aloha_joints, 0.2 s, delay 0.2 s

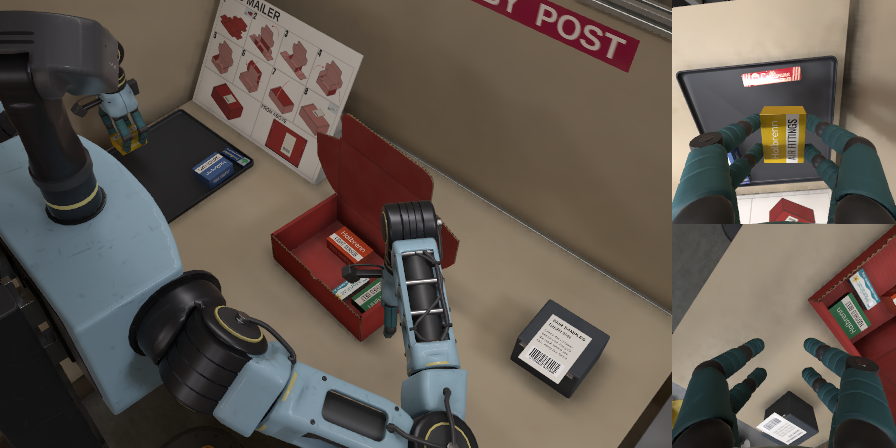R joints 43 51 -47 121 67 -105 6, 402 -208 966, 0 0 -100, 65 76 0, 40, tips 18 -28 131, 19 28 131, -19 28 131, -19 -28 131. L joints 29 106 -60 107 95 -57 -86, 318 520 910, 0 1 -100, 1 100 1, 39, tips 18 27 130, 19 -29 131, -19 -28 131, -19 28 131. Torso joints 753. Base. Camera -88 -618 1919, 43 49 -76, 75 -66 0
[0.510, 1.844, -1.055, 1.867, 1.656, -1.001, -1.508, 0.35, 0.018, 0.027, 0.130, 0.019, -0.029, 0.131, -0.019, -0.028, 0.131, -0.019, 0.028, 0.131, 0.747, 0.898, -0.829, 2.105, 1.169, -1.840, 0.100, 0.36, 0.018, -0.028, 0.131, 0.019, 0.028, 0.131, -0.019, 0.028, 0.131, -0.019, -0.028, 0.131, 0.753, 0.000, 0.000, 0.000]

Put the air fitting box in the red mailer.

[0.527, 1.569, -0.860, 2.112, 1.396, -1.289, -1.376, 0.22, 0.018, 0.015, 0.127, 0.019, -0.009, 0.126, -0.019, -0.009, 0.125, -0.019, 0.009, 0.126, 0.747, 0.898, -0.829, 2.106, 1.169, -1.840, 0.100, 0.36, 0.018, -0.029, 0.131, 0.019, 0.028, 0.131, -0.019, 0.029, 0.131, -0.019, -0.028, 0.131, 0.753, 0.000, 0.000, 0.000]
